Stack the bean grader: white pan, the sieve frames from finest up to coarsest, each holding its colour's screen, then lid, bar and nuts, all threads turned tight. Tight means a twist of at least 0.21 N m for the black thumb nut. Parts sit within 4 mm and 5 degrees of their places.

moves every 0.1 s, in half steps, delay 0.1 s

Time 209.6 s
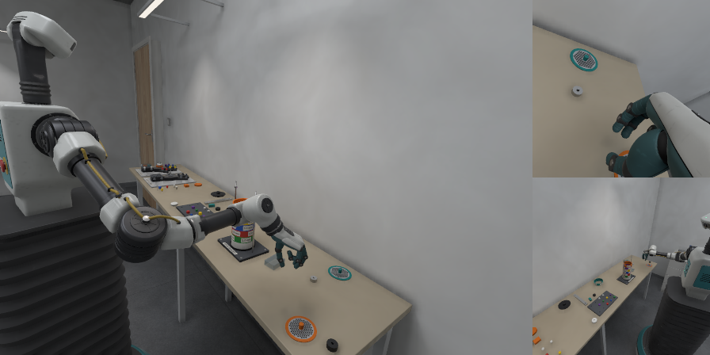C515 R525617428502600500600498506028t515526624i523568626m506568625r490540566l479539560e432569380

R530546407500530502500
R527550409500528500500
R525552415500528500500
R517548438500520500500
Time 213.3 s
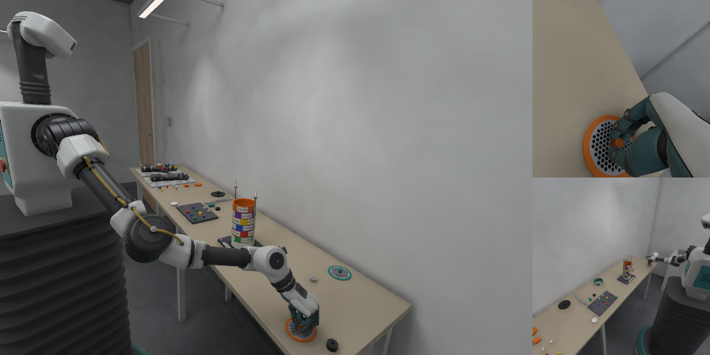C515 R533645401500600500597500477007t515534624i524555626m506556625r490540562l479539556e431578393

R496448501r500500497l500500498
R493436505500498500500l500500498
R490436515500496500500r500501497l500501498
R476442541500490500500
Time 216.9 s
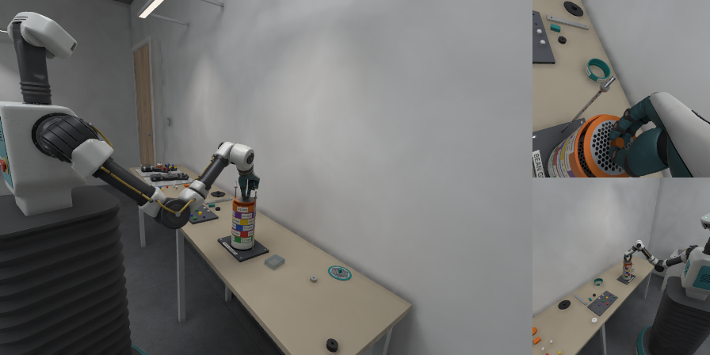C515 R482590509500600500523500597005t515535624i524555625m506556625r490543556l478542551e427583442

hold
R494498497504500501500
R493504495
R495514495504500501500
R496522499
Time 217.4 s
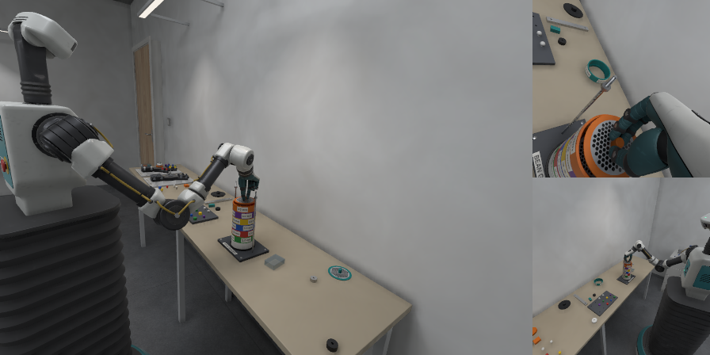C515 R482590509500600502523498597005t515535624i524555625m506556625r490543556l478542551e427584441

R498528500
R498526502
R498520500
R498514500
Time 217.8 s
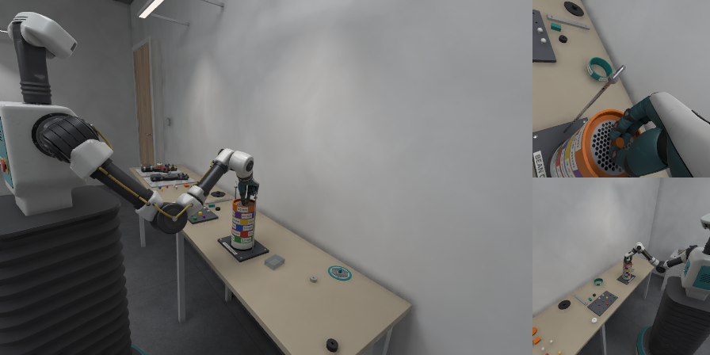C515 R482597509499600503523497597005t515535624i524555625m506556625r490543556l478542551e425587439

hold
hold
Rt501508498i499494498m500496498
R498492500t500503499i500498499m500499499
R496472499t500499500i500501500m500501500
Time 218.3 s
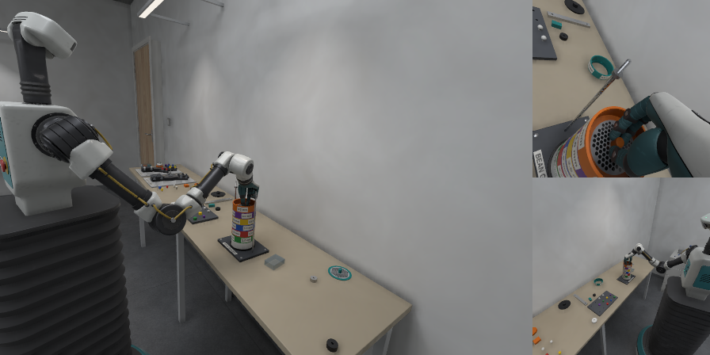C515 R482598509499600503523497597005t515536624i524555625m506557625r490543556l478542551e425587438

R498452500t500497500i500504500m500503500
R500444500t500495500i500505500m500505500
R502450502498504500500t500483500i500517500m500518500r500498504l501498502
R511464508498512500500t500473500i500527500m500526500r500499503l501497503
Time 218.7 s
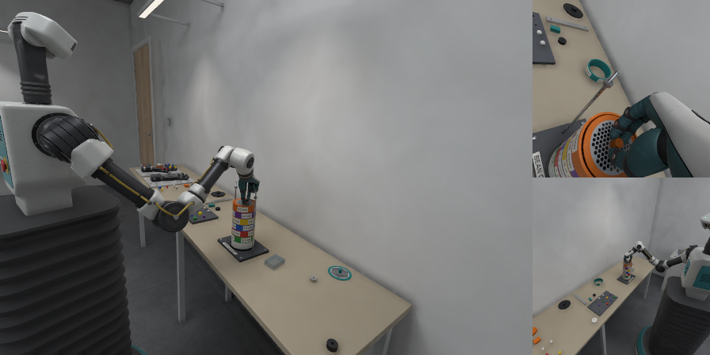C515 R482591509499600503523497597012t515532624i524558625m506560625r490543556l478542551e427584440

R522482517498520500500t500466500i500533501m500531500r500498507l500498505
R535492523498528500500t501470499i499534499m500532500r500499504
R541492526498532500500l500500503
R535492521498530498500t500491498r500500502
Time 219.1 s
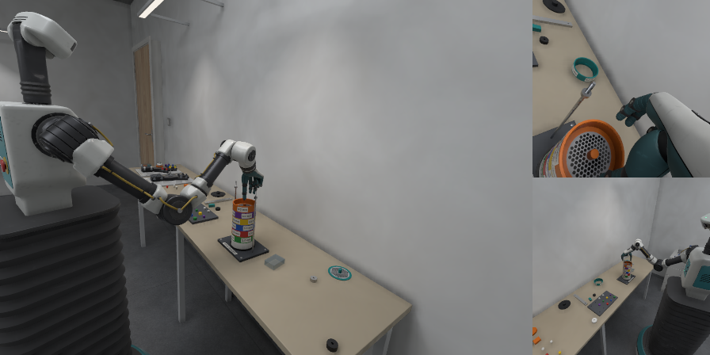C515 R487587512499600501536499593083t515497625i524595627m506595626r490541562l478539556e428581447

R526492518498522498500l501500502
R511494510498512498500r500500502
Rt500499500r500500502l500500502
hold
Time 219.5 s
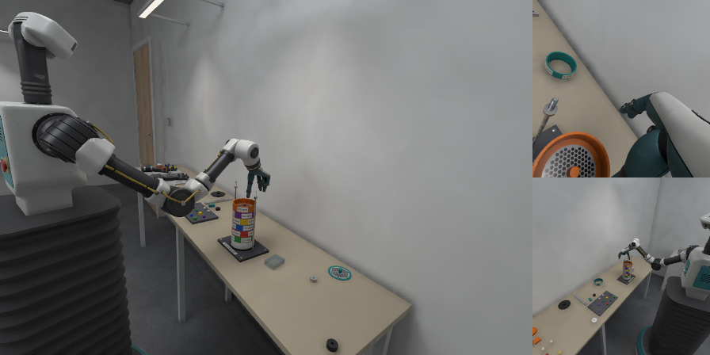C515 R493586516500600500550500586096t515488623i523604625m506606626r490541564l479539558e427577453

Rr500499501l500500501
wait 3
R496498499
hold
hold
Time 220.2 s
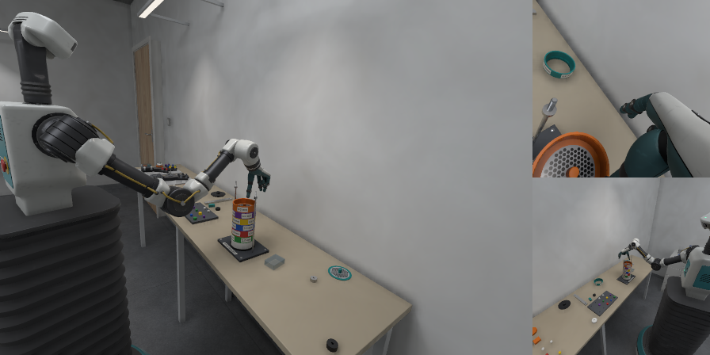C515 R493586516500600500551500586096t515488623i523604625m506606626r490540566l479539560e427577453

hold
B502500503
B508503510
B518508521
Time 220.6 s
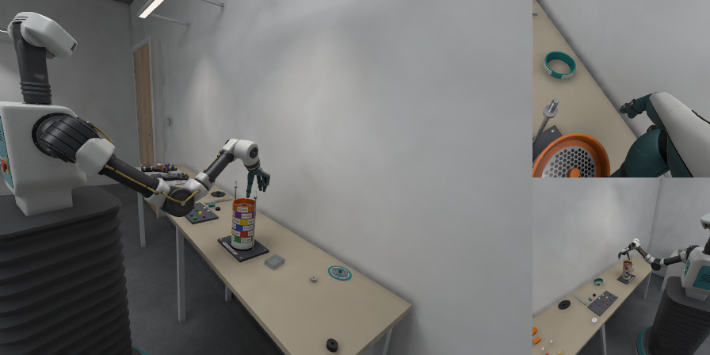C515 R493586517500600500550500587096t515488623i523604625m506606626r490540566l479539560e427577454

B527512531
B534515538
B539517543
R500498502500500500500 B541517546
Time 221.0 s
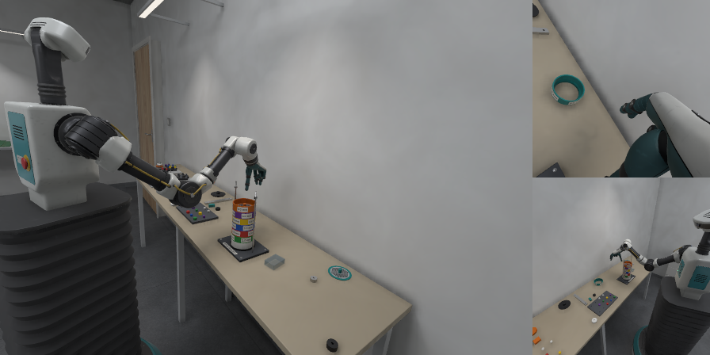C515 R487586551500600500540500592096t515488623i523604625m506606626r490540566l479539560e429577481

R498496498 B539517545
B534515540
B528512533
B521509524
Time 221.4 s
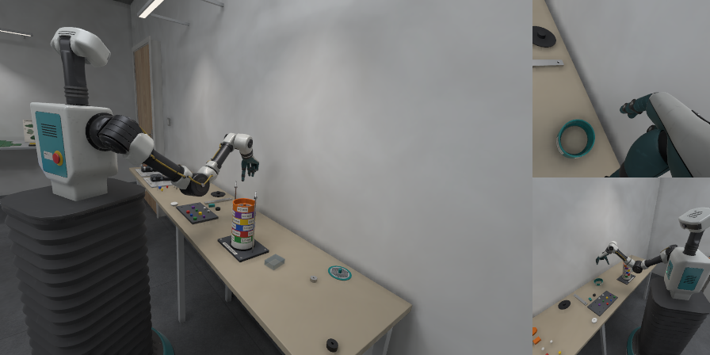C515 R477586585500600500528500596096t515488623i523604625m506606626r490540566l479539560e428578507

B511505513
hold
hold
hold
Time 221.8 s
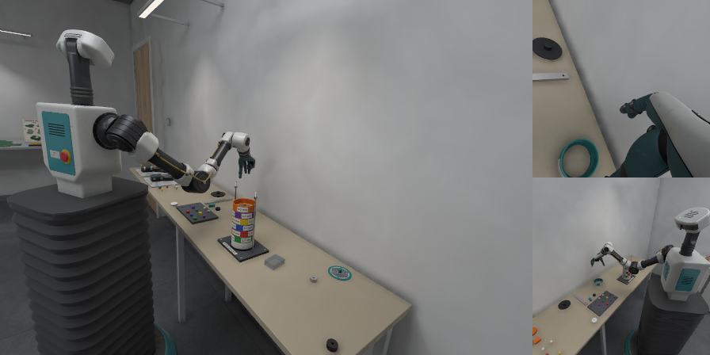C515 R475586590500600500526500597096t515488623i523604625m506606626r490540566l479539560e428578512

hold
hold
hold
hold
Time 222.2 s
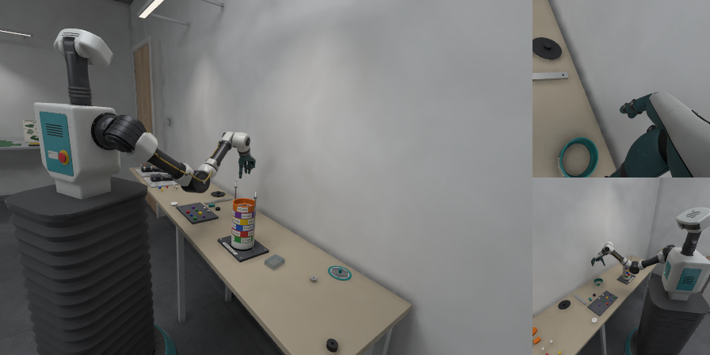C515 R475586591500600500526500597096t515488623i523604625m506606626r490540566l479539560e427577513

hold
hold
R500520500500506500500
R504546503500510500500
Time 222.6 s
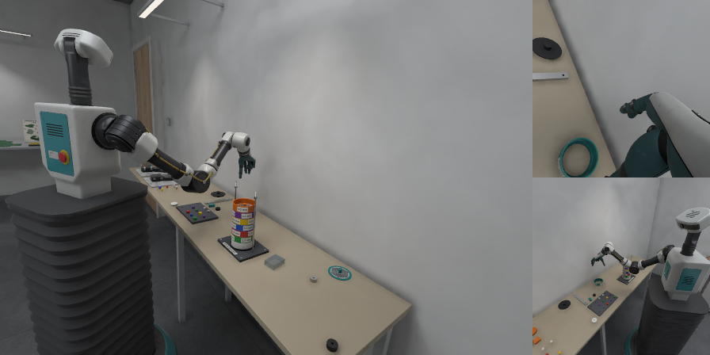C515 R475588590500600501528499596096t515488623i523604625m506606626r490540566l479539560e427578512

R507576505500516500500
R511592506500522500500
R511606506500524500500
R511606506500524498500
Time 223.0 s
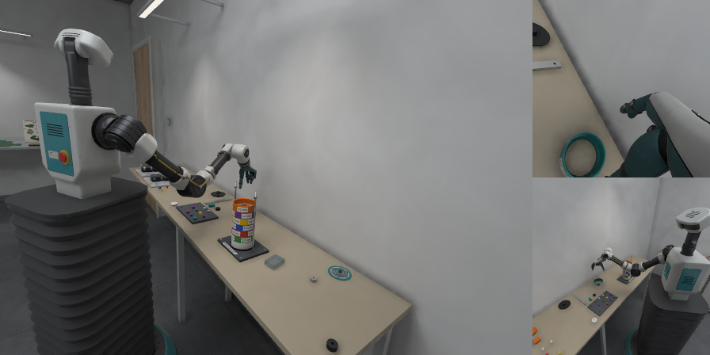C515 R478607592499600500541500591096t515488623i523604625m506606626r490540566l479539560e423583510

R511606506500522498500
R511602506500522498500
R508584503500516498500
R502560500500510498500
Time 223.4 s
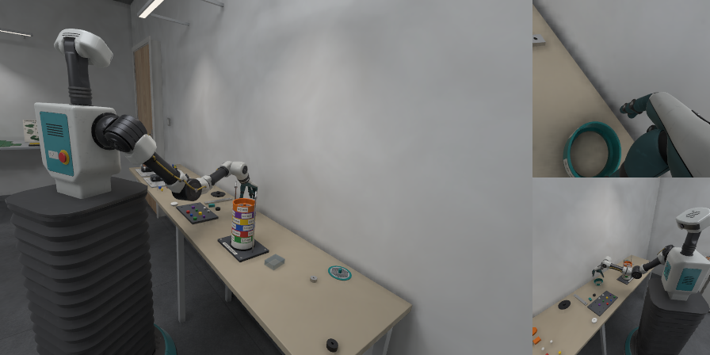C515 R480626593500600500553500585096t515488623i523604625m506606626r490540566l479539560e420586510

R500530498
hold
hold
hold
hold
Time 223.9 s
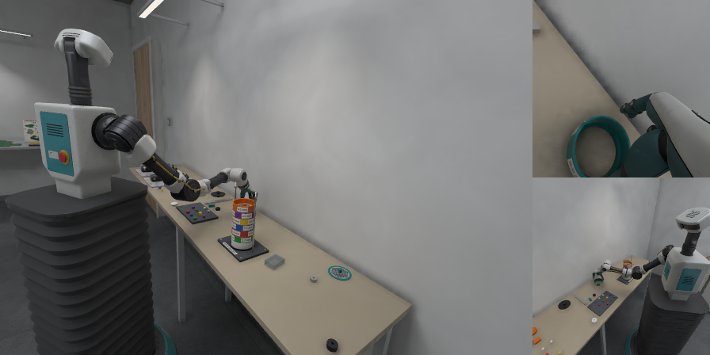C515 R481632593500600500555500583096t515488623i523604625m506606626r490540566l479539560e418586510

hold
R498494502
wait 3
Rt500494498i498503499m498506499
hold
hold
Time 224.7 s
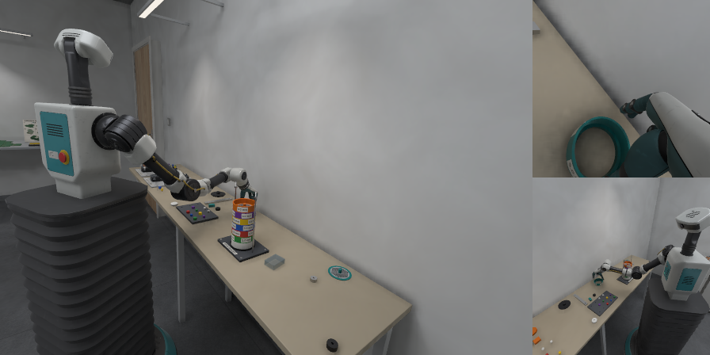C515 R481632593500600500555500583096t515487623i523605625m506607625r490540566l479539560e418586510

Ri500503499m499503500
hold
Rt501499500i500503499m500501500
Ri500503499
hold
Ri500503499
Ri500503499
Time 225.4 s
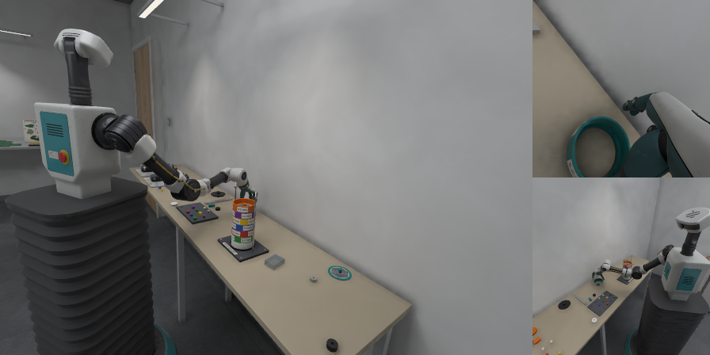C515 R481632593500600500555500583096t516481621i522611622m504613625r490540566l479539560e418586510

Ri500503499
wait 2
R496510501i500502499
R496524501
R496538501
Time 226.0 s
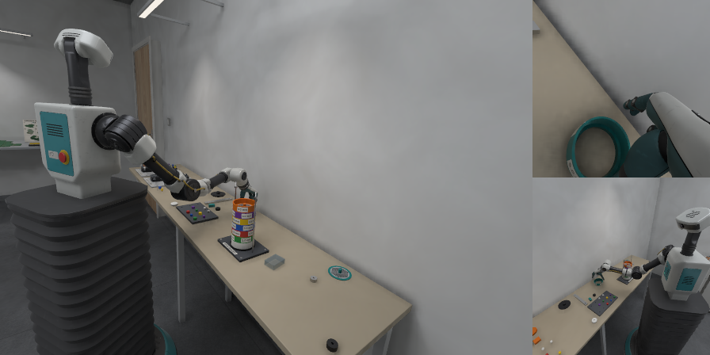C515 R481633593500600500555500583096t516481621i522613621m504613625r490540566l479539560e418586510

R498544500
R496538497
R496524497
hold
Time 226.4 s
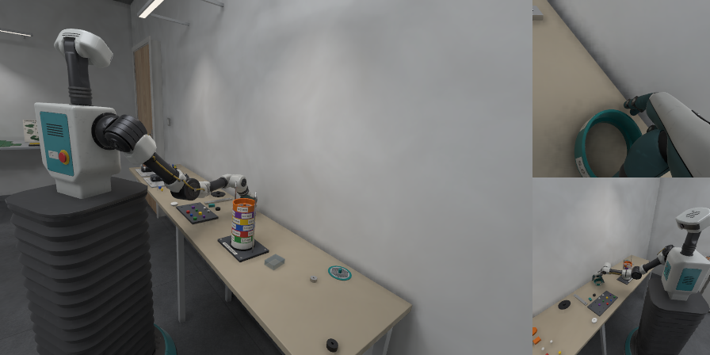C515 R481642594500600500555500583096t516481621i522614621m504613625r490540566l479539560e418586511

R498500500
hold
hold
hold
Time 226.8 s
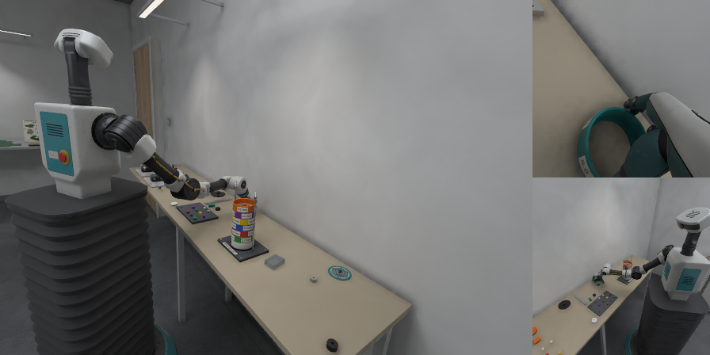C515 R481643594500600500555500583096t516481621i522614621m504613625r490540566l479539560e418585511

Rt499511504i502487505m502488501
hold
Rm502491500
Rt500503501i500499500m501496500
Rm500496500
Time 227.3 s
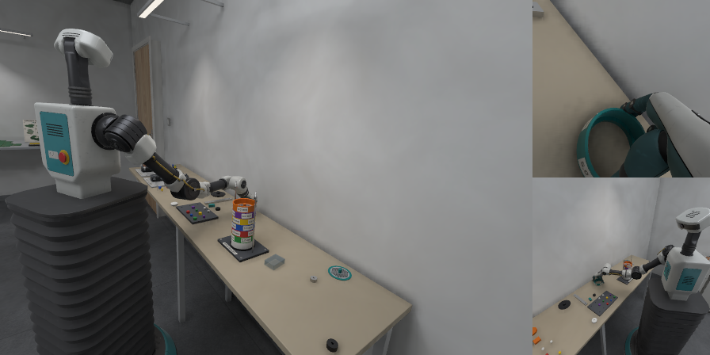C515 R481643594501600500555500583096t515485622i524605624m506602626r490540566l479539560e418585511

Rm500495500
Rm500495500
Rt500509503i500496501m500499500
Rt500520505i500492502m500494500r500501498l500501498
Rt500531506i500487503m500489500r500500497l501500497
Rt501533506i499486503m500488500r500500497l501501497
Rm500488500r500500497l501501497
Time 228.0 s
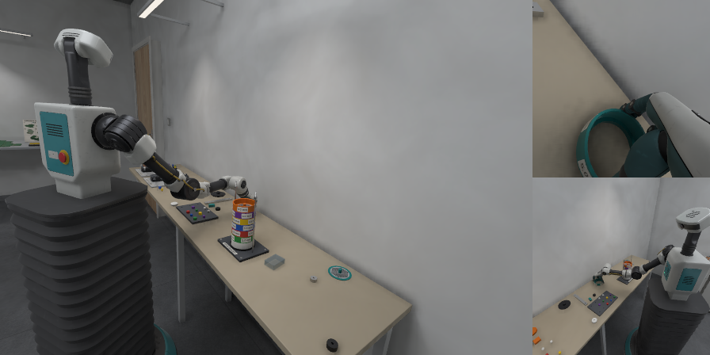C515 R481643594501600500555500583096t514485622i524604625m506598625r490540564l479539558e418585511

R498486500r500500497
R498468498m500488500r500500497l500500498
R498442498i499488503m500487500r500500497l500500498
R498414498
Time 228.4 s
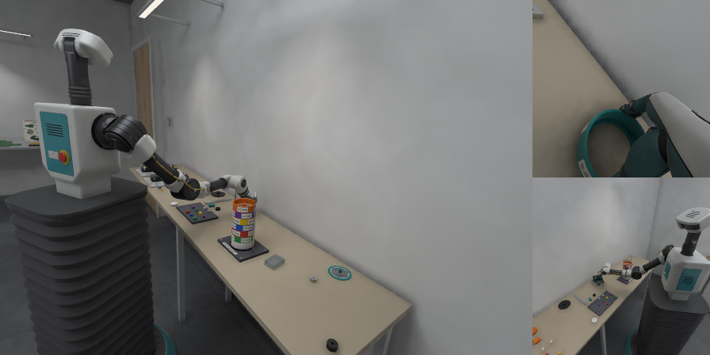C515 R481641593500600500555500583096t514486622i524602625m506598626r490540560l479540555e418586511

R501398496500498500500r500501497l500501498
R505390493500496500500
R509392491500494502500
R514394490500492502500t501530505r499501499l500501499
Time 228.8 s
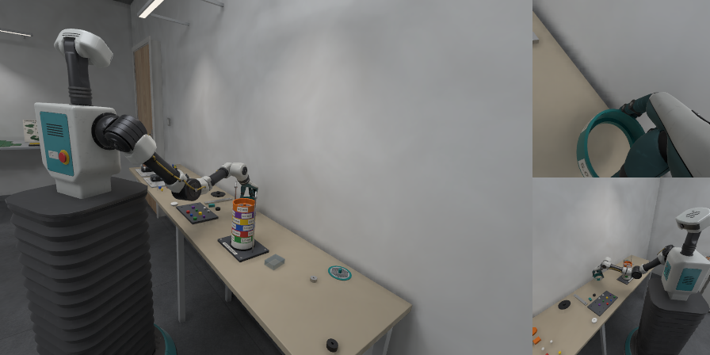C515 R482619592501600500554500584096t515486622i524602626m506598626r490541557l479541552e421584510

R514392490500492500500
R512392488500494500500
R510394489500494500500r500502499l500500499
R510398489500494500500
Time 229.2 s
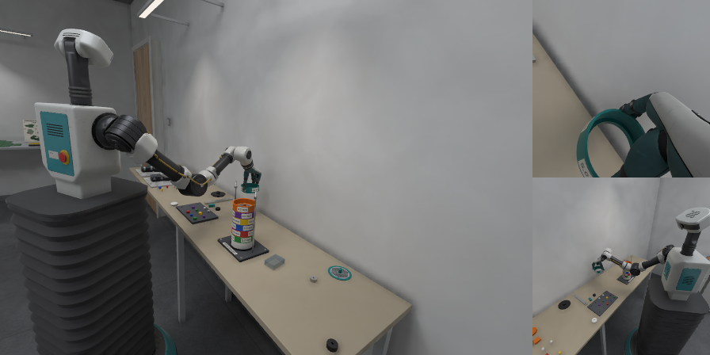C515 R484601591500600500550500587096t515486622i524602626m506598626r490542556l478542551e426580511

R509408491500494500500
R507430493
R503456494500498500500
R499478496
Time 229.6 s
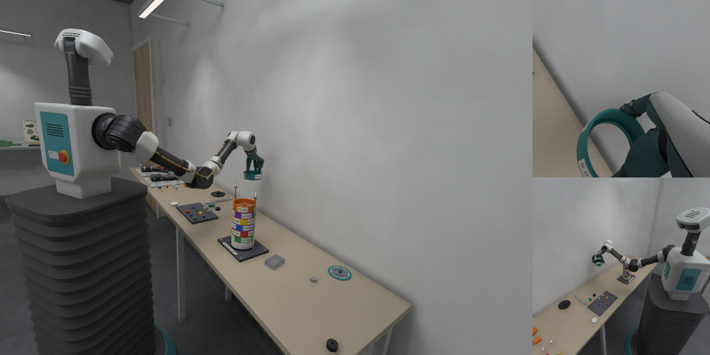C515 R487582589500600500546500589096t515486622i524602626m506598626r490543556l478542551e432572514

hold
hold
R498496500
B499500499
B492500490
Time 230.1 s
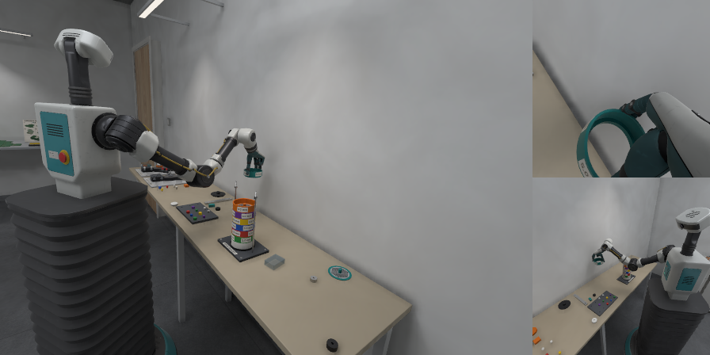C515 R487581589500600500546500589096t515486622i524602626m506598626r490543556l478542551e432572514

Ri498489502 B480500473
B467500456
B457500445
B453501440
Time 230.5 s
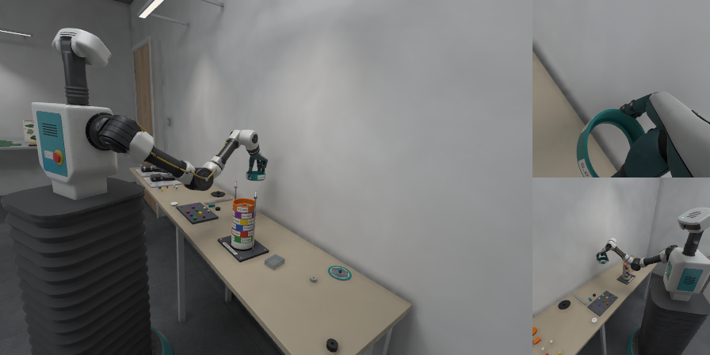C515 R493581566500600500554500584096t515486622i524603625m506598626r490543556l478542551e430572491

R492494497 B457501444
B465500453
B477500469
hold
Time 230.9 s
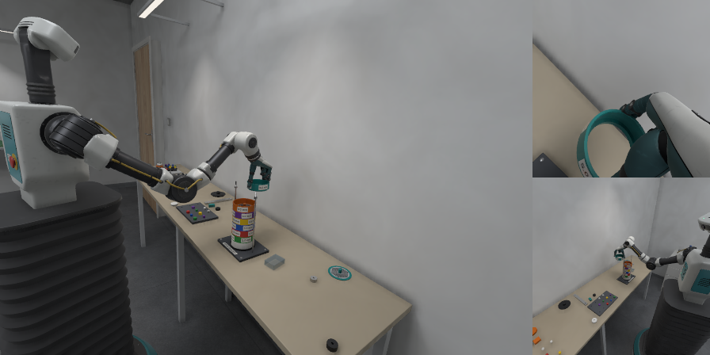C515 R495579526501600501566499575096t515486622i524603625m506598626r490543556l478542551e425572469

hold
hold
hold
hold
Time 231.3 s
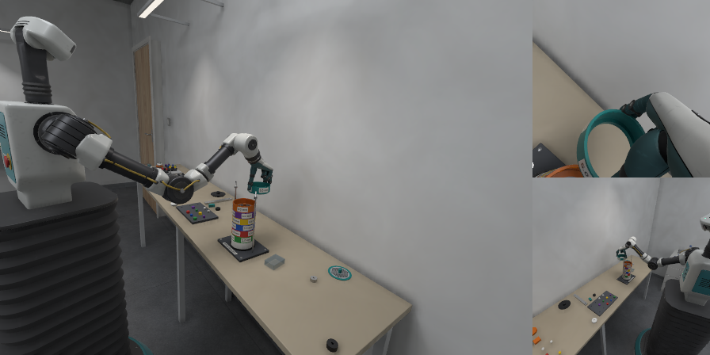C515 R497581524500600500567500574096t515486622i524603625m506598626r490543556l478542551e424571466

hold
hold
hold
hold
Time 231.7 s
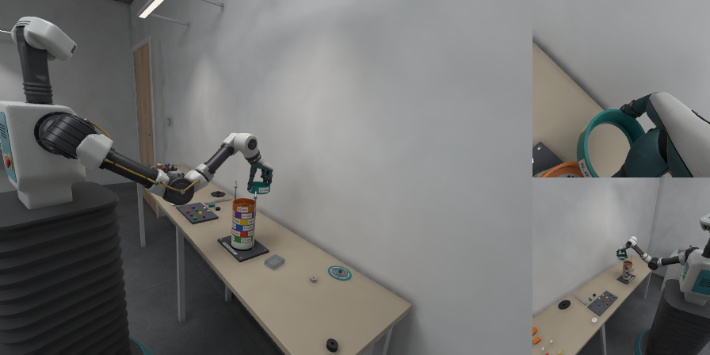C515 R496580522500600500567500574096t515486622i524603625m506598626r490543556l478542551e424572465

hold
R494496497
R482494485500496500500t500529505m502486500
R466494473500490500500
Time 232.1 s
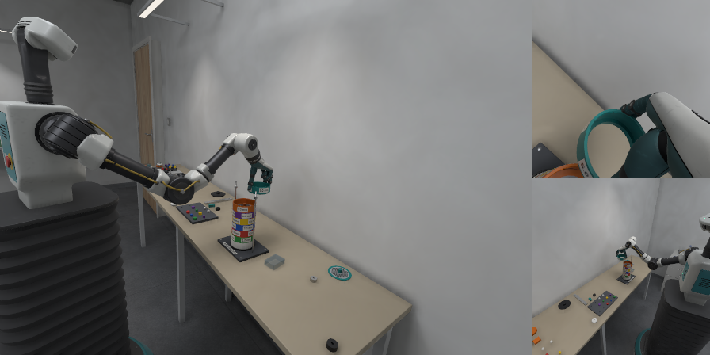C515 R496581522500600500567500574096t515486622i524603625m506598626r490543556l478542551e424573464

R449494458500484500500
R440496451500482500500
R448498454500484500500
R460502466500488502500
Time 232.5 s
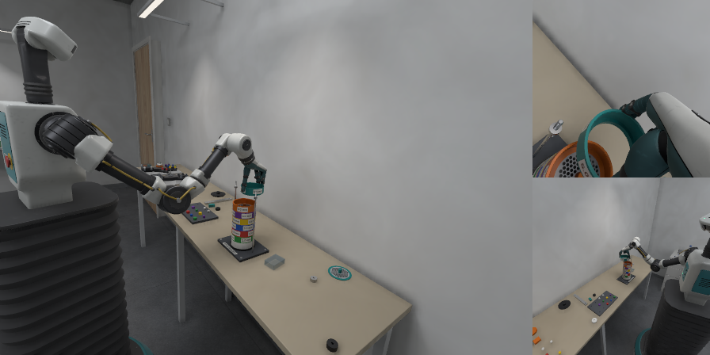C515 R488580515501600500560499580096t514486622i524603625m507598626r490543556l478542551e423578455

R475510480500492502500
R485518492
R492524497
R496522499t502529506i497489503
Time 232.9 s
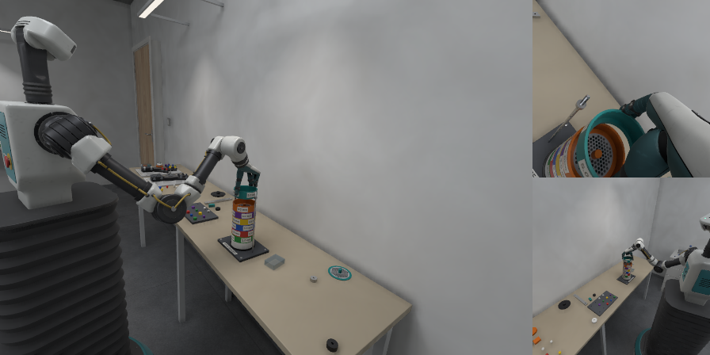C515 R482583510500600500555500583096t514486622i524603625m507598626r490543556l478542551e423582447

R496512497
R496502499
hold
hold
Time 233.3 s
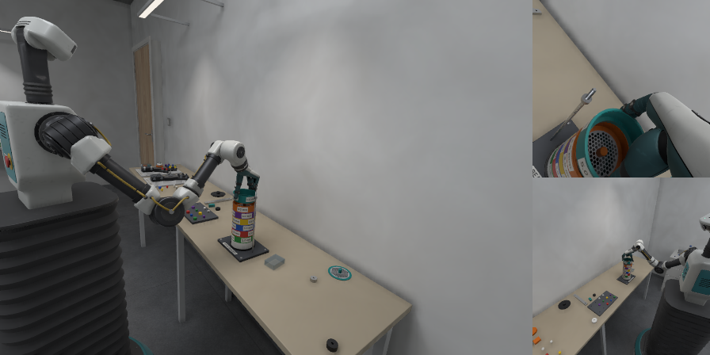C515 R482587510500600500555500583096t515486622i523603625m507599626r490543556l478542551e421584446

hold
R498500498500500498500
R499504496501500496500
R497508495501500496500
R496510497
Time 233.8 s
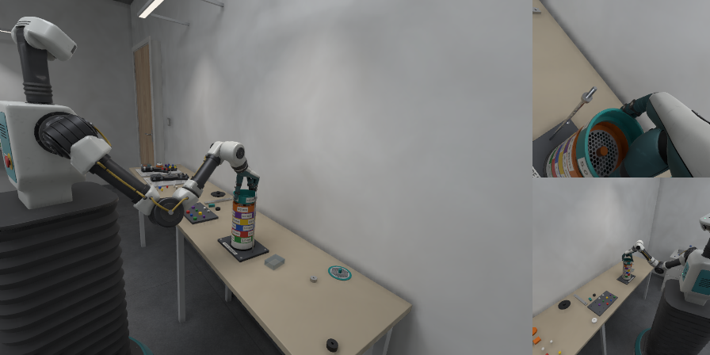C515 R482588510501600501555499583096t515486622i523603625m507599626r490543556l478542551e421585445

R498512500
R498510502t499529506i499489503
hold
R496498499
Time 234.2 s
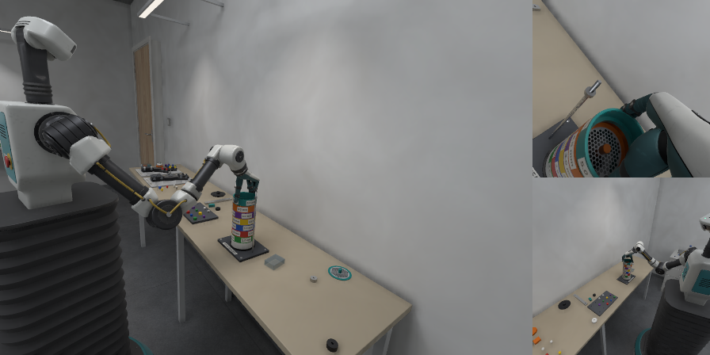C515 R482590510502600501555498583096t515486622i523603625m507599626r490543556l478542551e420586444

hold
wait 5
R498498500
Rt501529506m500485500
hold
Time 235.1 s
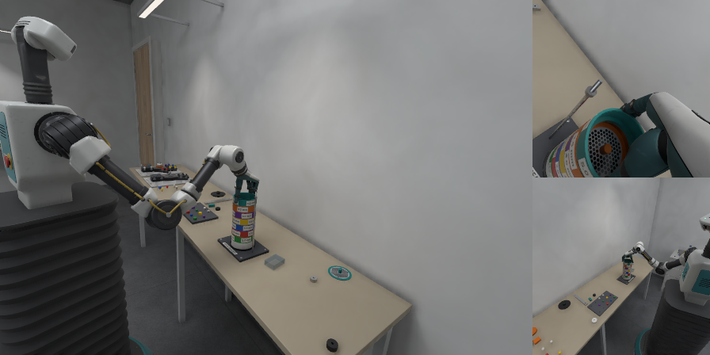C515 R482591509502600501555498583096t514486622i524603625m507599626r490543556l478542551e420586444

hold
Rt503488495i501507497m501511498l501500500
hold
Ri502508497m502511498
R496496499i500508497m500508499
Ri499505498m498504500
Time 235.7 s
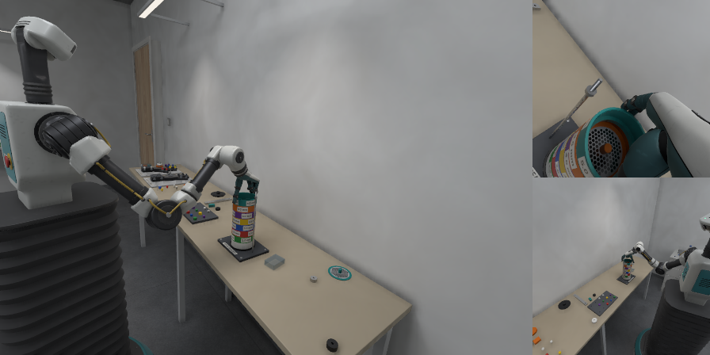C515 R482591509502600501555499583096t518475618i525611622m508610624r490543556l478542551e420586444

Ri498502499m497502500
Ri498501499m497500500
Ri498500500
hold
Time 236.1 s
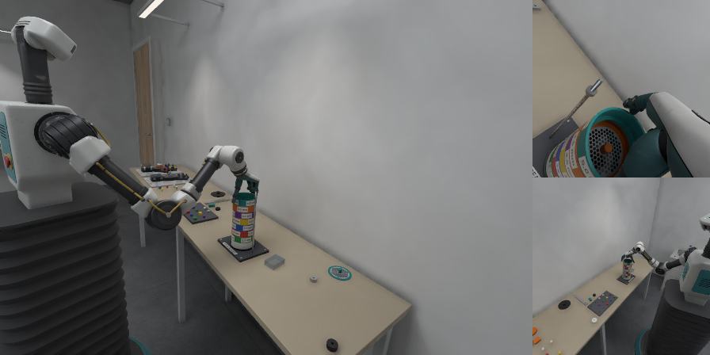C515 R482591509502600501555498583096t518474617i523614621m505613624r490543556l478542551e420586444

hold
R496482499
R496466499
R498454500
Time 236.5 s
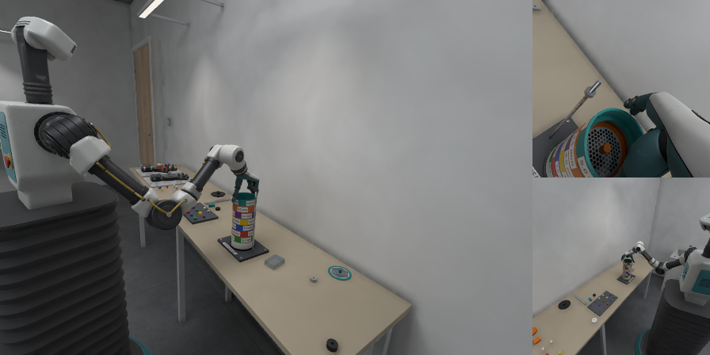C515 R482588509502600501555498583096t518474617i522614621m504613624r490543556l478542551e421585444

R498452500
R496466499
R496484499
hold
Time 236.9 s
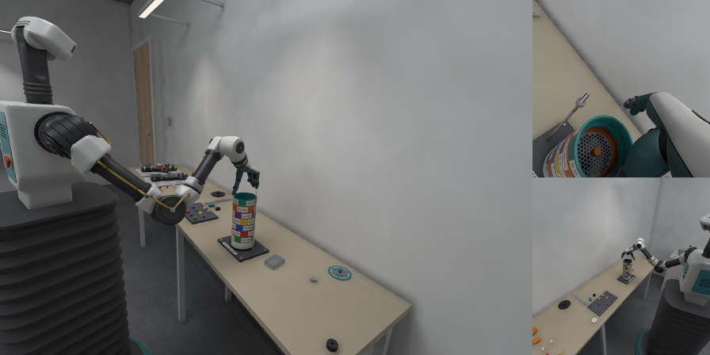C515 R482582509502600501555498583096t518474617i522614621m504613624r490543556l478542551e423583446

hold
hold
R506494487500504500500t497525507i502480505m502481501r500497510l500497509
R518490470500510500500
R532486450500516502500i501481503
